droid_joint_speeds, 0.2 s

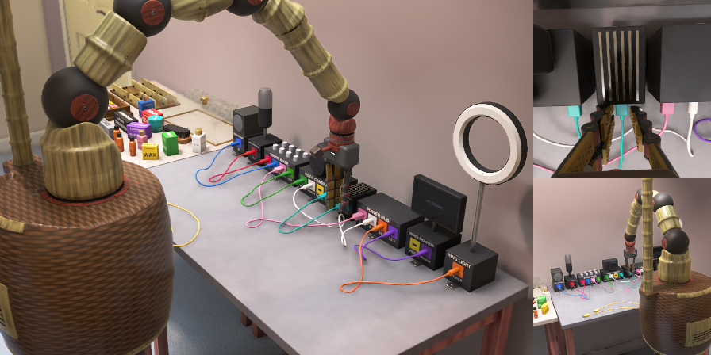R joints 8 43 32 68 0 37 -5, 692 -88 854, 0 0 -100, -5 -100 0, 25. Torso joints 328. Base. Camera -467 -1245 1697, 56 71 -43, 78 -62 0

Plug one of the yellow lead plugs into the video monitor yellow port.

[0.00, -0.27, 0.04, 0.21, 0.00, 0.01, 0.00, 0.81, 0.000, 0.000, 0.000, 0.00]
